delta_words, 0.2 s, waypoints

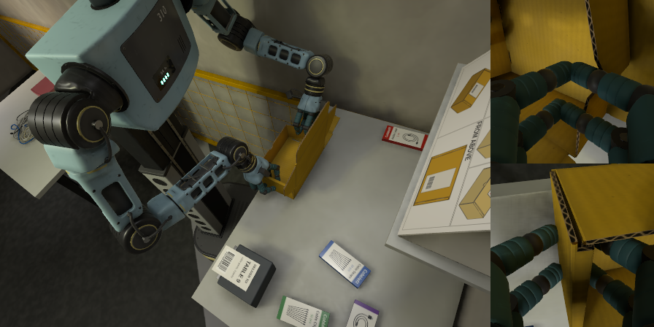R -99 815 446, 34 94 2, 54 -21 82, 16, tips 18 -16 129, 19 16 129, -19 15 129, -19 -14 129. L 27 783 602, -31 82 -48, 45 57 69, 0, tips 19 4 126, 19 -5 128, -19 -11 130, -19 -4 124. Base. Camera 854, -19 82 54, 98 22 0

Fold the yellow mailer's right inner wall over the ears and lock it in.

R up 1 tipaway 0 close 16t500511496i500485494m500478489r500517492 L left 1 down 3 tipaway 0t500487492i500527481m500533478r500480485 B500500500
